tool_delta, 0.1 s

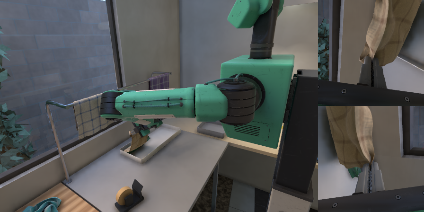R -117 536 1107, -65 63 43, -51 -78 36, 4. L -192 535 1000, -62 62 48, 51 78 -36, 2. Base. Camera 730, -2 34 94, 100 5 0

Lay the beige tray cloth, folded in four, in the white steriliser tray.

R500480498507500500499 L500520497493500500499 B500500500
